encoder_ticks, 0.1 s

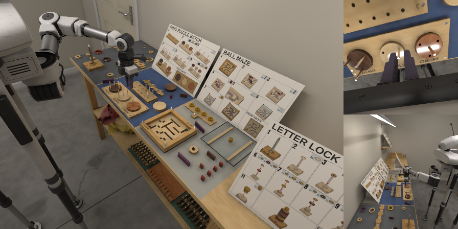R joints -71 107 83 131 73 84 120, 593 18 101, 0 0 -100, 0 -100 0, 14. Torso joints 612. Base. Camera 181 -800 696, 49 57 -66, 78 -63 4
1242,3265,2992,3539,2878,3006,3411,14,612,0,0,2048

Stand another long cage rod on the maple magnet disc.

1323,3271,3010,3470,2877,3010,3402,17,612,0,0,2048
